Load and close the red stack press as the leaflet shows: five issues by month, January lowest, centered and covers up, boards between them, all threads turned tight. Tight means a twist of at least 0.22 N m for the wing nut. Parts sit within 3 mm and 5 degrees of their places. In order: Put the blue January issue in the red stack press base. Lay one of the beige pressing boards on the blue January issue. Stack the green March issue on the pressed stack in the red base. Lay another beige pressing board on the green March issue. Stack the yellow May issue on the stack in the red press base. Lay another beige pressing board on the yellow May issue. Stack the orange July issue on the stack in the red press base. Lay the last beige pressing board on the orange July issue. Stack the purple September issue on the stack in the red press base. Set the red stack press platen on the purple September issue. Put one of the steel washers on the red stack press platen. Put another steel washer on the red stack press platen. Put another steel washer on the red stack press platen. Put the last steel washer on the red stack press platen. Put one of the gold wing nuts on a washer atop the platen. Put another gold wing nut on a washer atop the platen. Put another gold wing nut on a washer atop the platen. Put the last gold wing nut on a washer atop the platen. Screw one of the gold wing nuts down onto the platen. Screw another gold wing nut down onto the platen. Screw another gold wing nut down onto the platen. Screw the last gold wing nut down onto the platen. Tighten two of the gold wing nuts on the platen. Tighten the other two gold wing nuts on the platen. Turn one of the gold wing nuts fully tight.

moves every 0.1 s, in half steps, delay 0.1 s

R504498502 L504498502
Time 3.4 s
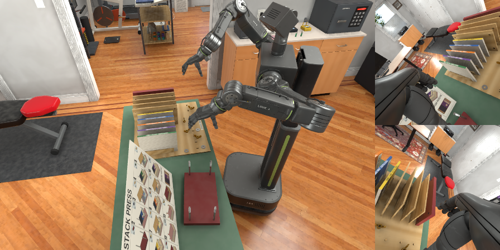C542 R506656525500600500403500524081t513490603i518589604m503590605r489590602l476588586e566592584 L516652418500600500597500476080t513510603i518411604m503410605r489410602l476412586e609625399

R503494501 L504492502
R503480501e499482498 L504480502e497482499
R503462501e499464498 L501462502e497464499
R502444503e500450500 L501444502e497450499
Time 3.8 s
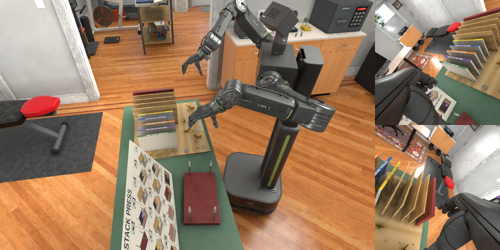C542 R506654525500600500403500524081t513490603i518589604m503590605r489590602l476588586e566592584 L516650418500600500597500476080t513510603i518411604m503410605r489410602l476412586e609625399

R504438502e500446500 L504436502e497446499
R502436503e500446500 L504436502e497446499
R504444502e499446498 L504444502e500446500
R502460503e497452495 L503460501e502450499
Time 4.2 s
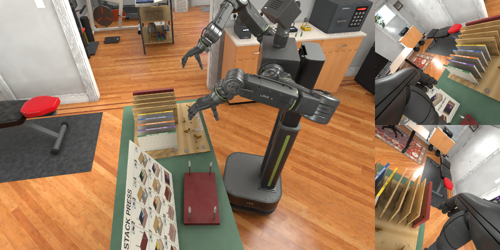C542 R506644525500600500403500524081t513490603i518589604m503590605r489590602l476588586e566582584 L516640418500600500597500476080t513510603i518411604m503410605r489410602l476412586e609616399

hold
hold
R503498501
hold
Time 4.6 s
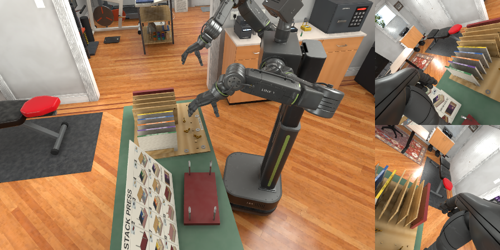C542 R506641525500600500403500524081t513490603i518589604m503590605r489590602l476588586e566576584 L516637418500600500597500476080t513510603i518411604m503410605r489410602l476412586e609609399

hold
hold
B500499504
B501497513
B501495524
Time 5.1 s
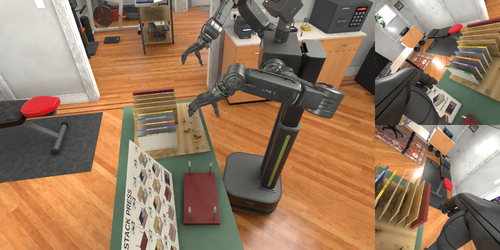C542 R506640524500600500403500523081t513490603i518589604m503590605r489590602l476588586e566576583 L517637417500600500597500477080t513510603i518411604m503410605r489410602l476412586e610609399

B502492534
B502490543
B503488552
B503487560
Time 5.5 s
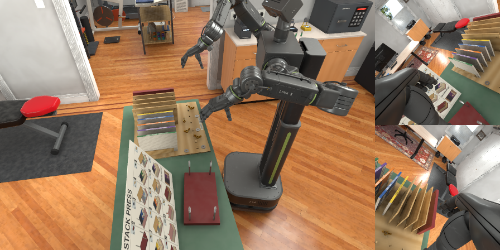C542 R506640514500600500401500512081t513490603i518589604m503590605r489590602l476588586e560576581 L529637410500600500599500488080t513510603i518411604m503410605r489410602l476412586e622609402

B504485567
B504484572
B505483576
B505483578
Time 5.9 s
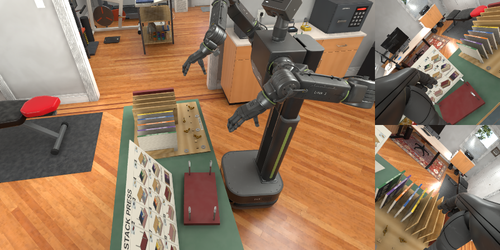C542 R509640497500600500400500491081t513490603i518589604m503590605r489590602l476588586e548576573 L553637399500600500600500509080t513510603i518411604m503410605r489410602l476412586e645609410

B505482579
B504482578
B504483575
B504485571
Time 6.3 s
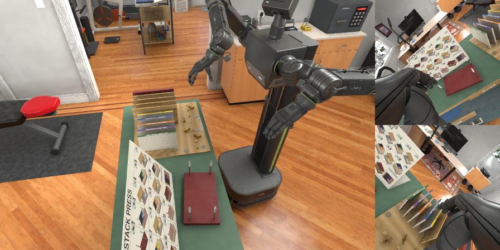C542 R517640478500600500405500468081t513490603i518589604m503590605r489590602l476588586e537576562 L583637394500600500595500532080t513510603i518411604m503410605r489410602l476412586e669609426

B504486566
R501500502 B503486560
B503488552
B503490543
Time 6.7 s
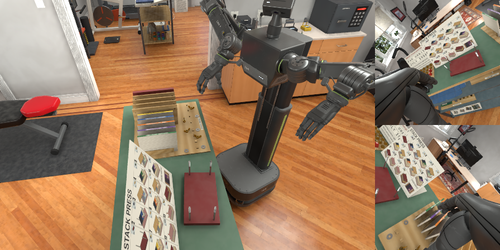C542 R527640464500600500413500450081t513490603i518589604m503590605r489590602l476588586e530576550 L608637394500600500587500550080t513510603i518411604m503410605r489410602l476412586e687609444

B502493533
B501495523
B500497512
hold
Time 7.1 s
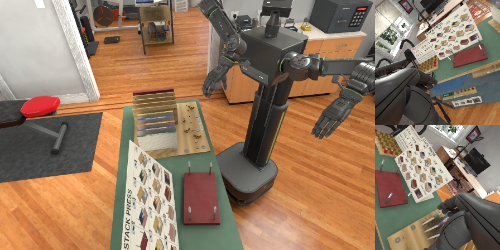C542 R532640459500600500418500442081t513490603i518589604m503590605r489590602l476588586e527576543 L619636396500600500582500558080t513510603i518411604m503410605r489410602l476412586e694609454

hold
hold
hold
hold
R497498502500496500500
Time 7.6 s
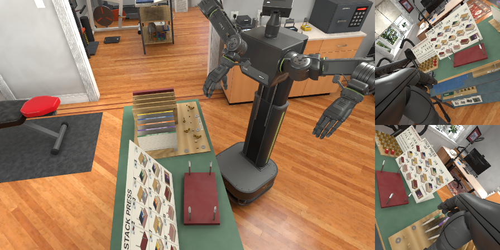C542 R532640459500600500418500442081t513490603i518589604m503590605r489590602l476588586e527576543 L619636397500600500582500558080t513510603i518411604m503410605r489410602l476412586e695609455

R488500500502488499500
R475502498503476498500
R456506495505464497500
R435510492504452499500
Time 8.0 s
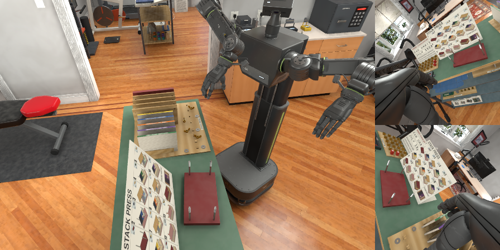C542 R530641458501600502424502435081t513490603i518589604m503590605r489590602l476588586e525578544 L620636397500600500582500558080t513510603i518411604m503410605r489410602l476412586e695609455

R413516495504442502500
R390526500500434507500
R370538509498430516500
R350550519494430523500
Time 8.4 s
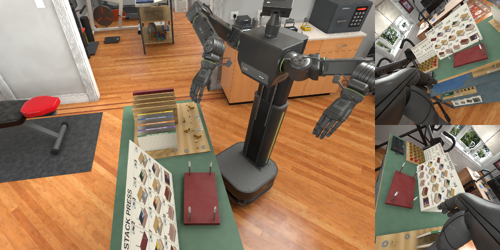C542 R514644457498600504451503413081t513490603i518589604m503590605r489590602l476588586e513586549 L619637397500600500582500558080t513510603i518411604m503410605r489410602l476412586e695609455

R337562532493434533500
R333574547493438540500e433602570
R336580559495446544500e444600572
R346582567498454544500e458590568
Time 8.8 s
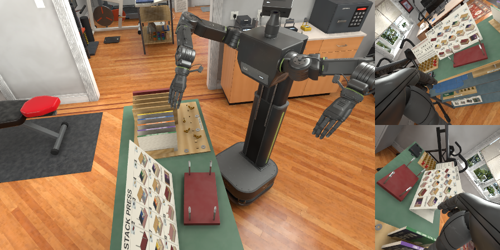C542 R486655462479598497489494401081t513490603i518589604m503590605r489590602l476588586e500602560 L619636397500600500582500558080t513510603i518411604m503410605r489410602l476412586e695609455

R365578571501462545500e471578565
R389568568503470541500
R416554557503478534500
R445536541503486522500
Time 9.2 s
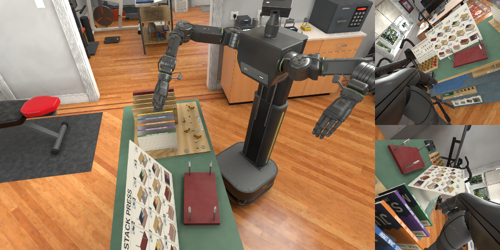C542 R462668473457590490512495401081t513490603i518589604m503590605r489590602l476588586e494616571 L619636397500600500582500558080t513510603i518411604m503410605r489410602l476412586e695610455

R472518523
R490506511
hold
hold
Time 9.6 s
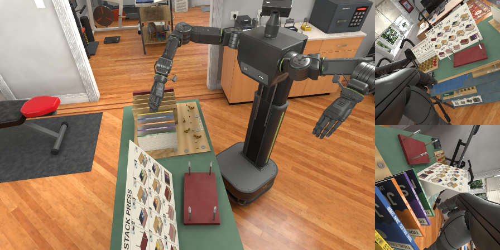C542 R457671477451587489517497402081t513490603i518589604m503590605r489590602l476588586e493620575 L619636397500600500582500558080t513510603i518411604m503410605r489410602l476412586e695609455

hold
hold
hold
R501496504
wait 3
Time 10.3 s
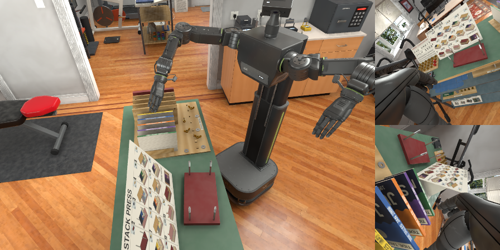C542 R457671477451587489517497402081t513490603i518589604m503590605r489590602l476588586e493620575 L619636397500600500582500558080t513510603i518411604m503410605r489410602l476412586e695609455

R502500503t500501500i500499500m500499500r500499500l500499500 Lt500499501i500501501m500502500r500502500l500501501
R502502503t500506502i500497501m500498500r500494500l500496502 Lt500493501i500507501m500507500r500507500l500505503
R502506503t500502501i500498501r500498500l500499501 Lt500489501i500512501m500512500r500512500l500509504
R501508504t500506501i500494501m500493500r500495500l500496502 Lt500486501i500510500m500512500r500512500l501509504
R499510503t500505500i500494500m500495500r500495500l500494503 Lt500487500m500512500r500512500l501508503
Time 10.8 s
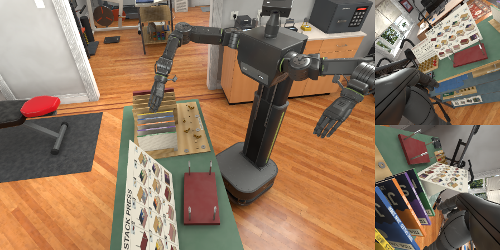C542 R457672477451587489517497401081t513493604i518587605m503588605r490586602l476586587e493620575 L619636397500600500582500558069t513502604i518421607m503419605r489419602l476419589e695609455

R499512503t500507500i500494500m500493500r500493500 Lt500488500i500507499m500512500r500512500l500509502
R501512502t500508500i500493499m500491500r500490500l500494503 Lt500488500i500511500m500512500r500512500l500512501
R502510503i500491499m500493500r500494500l501492502 Lt500488500i500512500m500512500r500512500l500514500
R502510503t500504499i500490500m500490500r500491500l501491502 Lt500491500i500512500m500505500r500505500l500506500
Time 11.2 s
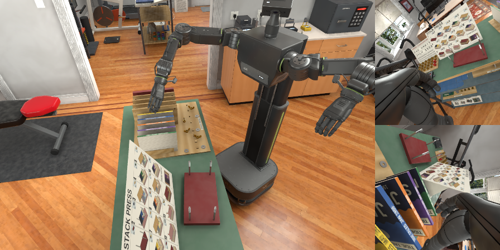C542 R457674477451587489517497401063t513502606i518577606m503578605r490577602l476579590e493621575 L619636397500600500582500558042t513487605i518432606m503434605r490434602l477432592e695609455

R502510503t500504498i500495500l500493501 Lt500497500i500505500m500505500r500505500l500505500
R501512502t500509499i500495500m500490500r500489500l500495500 Lt500498500i500505500m500503500r500503500
R499512503t500511500i500493500r500494500l500493500 Lt500494498i500504499m500504499
R499512503t500512500i500489500m500490500r500490500l500491500 Lt500499500i500502500m500502500
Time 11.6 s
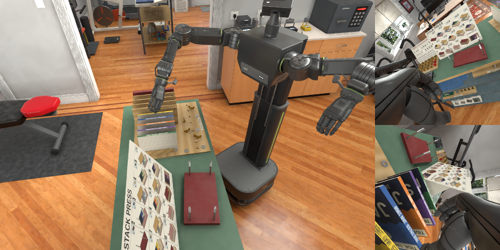C542 R457676477451587489517497402047t513509604i517569605m503568605r490567602l477569592e493622575 L619636397500600500582500558028t513481605i518440606m503440605r490440602l477438592e695609455

R501512504t500511500i500488500l500494500
R502512503t500510500i500495500m500493500l500496500 Lt500502501
R502514503t500503500i500495500m500495500r500495500l500496500
R501516502t500503500i500497500m500495500r500495500l500495500
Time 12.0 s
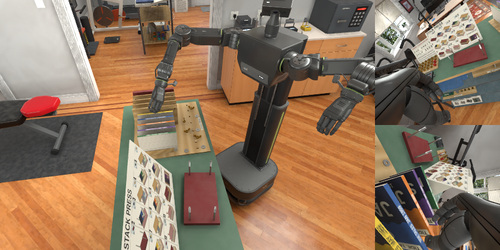C542 R457678477451587489517497401024t513521605i517558605m503559605r490559602l477561592e493623575 L619636397500600500582500558026t513480605i518442606m503442605r490441602l477439592e695609455

R501520502t500503499i500496499m500499499
R501522502t501514496i500492498m500497499
R501524504t500501500i500499500m500499500
R501522504t500507498i500496499m500497499
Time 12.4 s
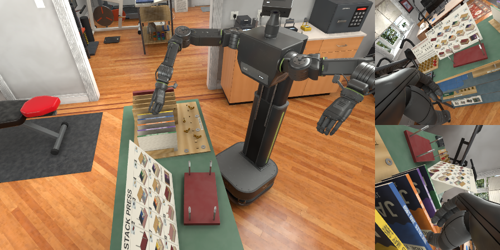C542 R457682477451587489517497401012t513529603i517551604m504555605r490555602l477557592e493625574 L619636397500600500582500558026t513480605i518442606m503442605r490441602l477439592e695609455

R502520503t499494502i500504501m500500501
R502516503
R501512502
hold
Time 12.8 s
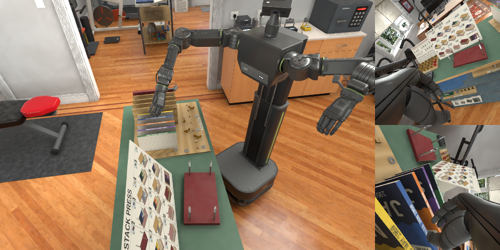C542 R457686477451587489517497401017t512525604i517554605m503555605r490555602l477557592e492627574 L619636397500600500582500558026t513480605i518442606m503442605r490441602l477439592e695609455

R501502502
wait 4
L502496506
hold
hold
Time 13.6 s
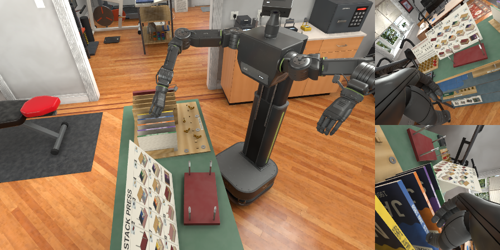C542 R457686477451587489517497402018t512524604i517555605m503555606r490555602l477557592e492627573 L619636397500600500582500558026t513480605i518442606m503442605r490441602l477439592e695609455

hold
hold
L499498503
L488498496493506500500
L467496483479516501500
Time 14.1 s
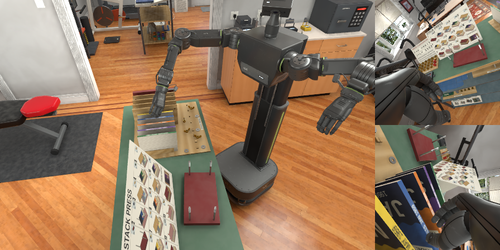C542 R457686477451587489517497402018t512524604i517555605m503555606r490555602l477557592e492627573 L619636397500600500582500558026t513480605i518442606m503442605r490441602l477439592e695609456

L436494468462530504500e479510461
L402488456442546507500e469514446
L366478452423560510500e460524431
L333462453402574514500e445536416
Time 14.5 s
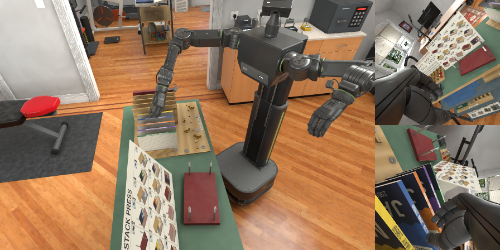C542 R457686477451587489517497401018t512524604i517555605m503555606r490555602l477557592e492628573 L607635390495597477591514539026t513480605i518442606m503442605r490441602l477439592e692611450

L312446458377582516500e434548409
L306428466349586517500e422556410
L313414484326580515500
L328410512307570516500
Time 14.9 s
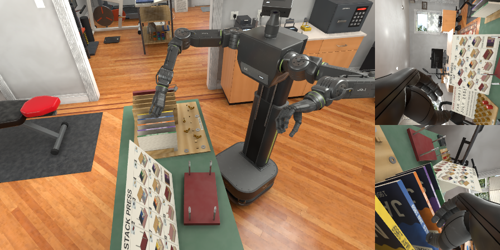C542 R457686477451587489517497401018t512524604i517555605m503555606r490555602l477557592e492627573 L575624380464557426593527475026t513480605i518442606m503442605r490441602l477439592e681618435

L353416538297556515500
L384438557294540513500
L414474559296522506500
L438516552302506500500
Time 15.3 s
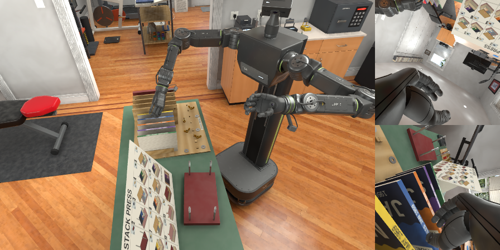C542 R457686477451587489517497401018t512524604i517555605m503555606r490555602l477557592e492627574 L549608386438459433578477442026t513480605i518442606m503442605r490441602l477439592e667631424

L451556546310496495500
L458588549321496490500e455552489
L460612552334500487500
L465628556347506485500
